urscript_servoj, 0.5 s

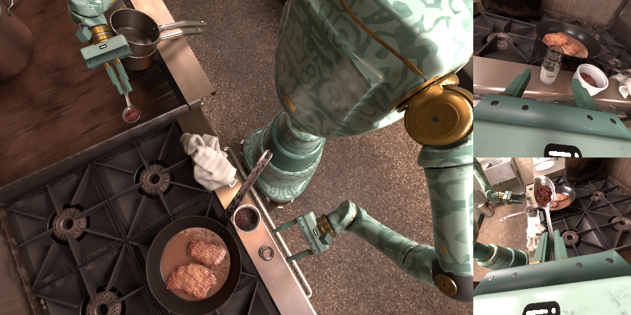R joints 63 50 -64 70 156 -83 -57, 527 -226 1206, 8 87 -48, 100 -9 0, 10. L joints 41 68 -116 111 -40 -75 157, 339 339 991, 92 -8 -38, -9 -100 1, 79. Torso joints 539. Camera 451 241 1907, -13 -22 -97, -87 48 1
servoj([1.0943, 0.8708, -1.1084, 1.2278, 2.7196, -1.4492, -1.0014]) # right
rq_move(231) # right
servoj([0.7178, 1.1901, -2.0189, 1.9425, -0.6899, -1.3172, 2.7348]) # left
rq_move(71) # left
set_torso([0.539])

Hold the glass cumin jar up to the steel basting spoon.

servoj([1.0934, 0.8708, -1.1076, 1.2271, 2.7214, -1.4498, -1.0026]) # right
rq_move(255) # right
servoj([0.6913, 1.1646, -2.0094, 1.9038, -0.6876, -1.3374, 2.7545]) # left
